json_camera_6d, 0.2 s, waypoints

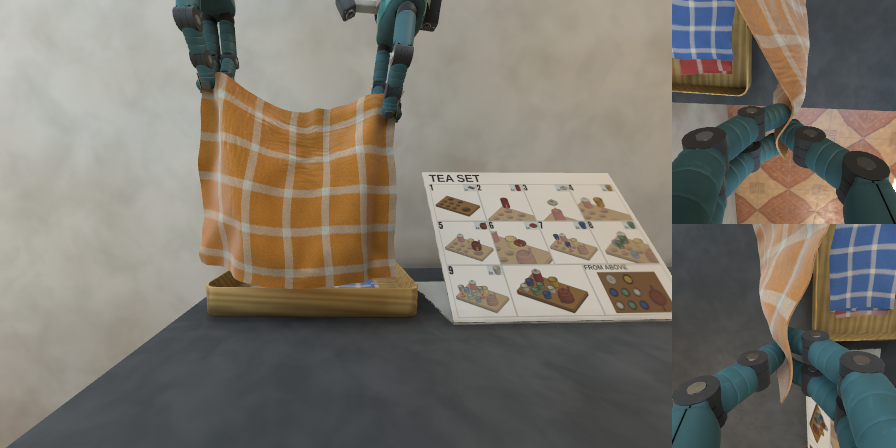R 68 -152 290, -12 99 9, -1 -10 100, 0, tips 0 -8 147, 12 3 148, -12 2 147. L -156 -182 276, 1 100 10, 1 10 -100, 0, tips 0 4 146, 12 -4 148, -12 -6 147. Base. Head 0 6. Camera 1002, 0 -99 -10
{"right": {"position": [0.068, -0.152, 0.290], "rotation": [-0.992, -0.121, -0.026, -0.014, -0.097, 0.995], "gripper": 0.000, "thumb": [0.000, -0.008, 0.147], "index": [0.012, 0.003, 0.148], "middle": [-0.012, 0.002, 0.147]}, "left": {"position": [-0.156, -0.182, 0.276], "rotation": [1.000, -0.007, 0.007, 0.008, 0.097, -0.995], "gripper": 0.000, "thumb": [0.000, 0.004, 0.146], "index": [0.012, -0.004, 0.148], "middle": [-0.012, -0.006, 0.147]}, "base": [0.000, 0.000, 0.000], "head": [0.000, 0.100]}

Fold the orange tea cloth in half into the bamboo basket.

{"right": {"position": [0.069, -0.163, 0.288], "rotation": [-0.997, -0.069, -0.021, -0.014, -0.096, 0.995], "gripper": 0.000, "thumb": [0.000, 0.006, 0.140], "index": [0.012, -0.009, 0.142], "middle": [-0.012, -0.008, 0.142]}, "left": {"position": [-0.157, -0.180, 0.279], "rotation": [1.000, -0.007, 0.007, 0.008, 0.098, -0.995], "gripper": 0.000, "thumb": [0.000, -0.008, 0.140], "index": [0.012, 0.007, 0.142], "middle": [-0.012, 0.003, 0.142]}, "base": [0.000, 0.000, 0.000], "head": [0.000, 0.101]}
